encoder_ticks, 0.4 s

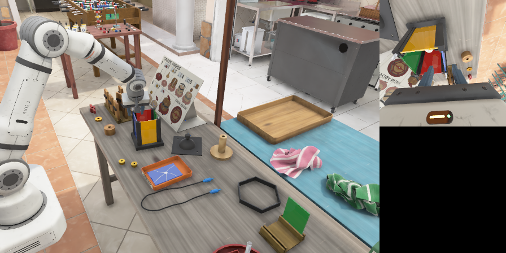R joints -13 26 105 36 39 -84, 592 212 173, 15 42 -90, -94 33 0, 46. Torso joints 480. Camera 122 -787 810, 52 66 -55, 80 -60 4
1896,2347,3248,2461,2491,1090,46,480

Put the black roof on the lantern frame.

1931,2349,3176,2369,2498,1316,46,480
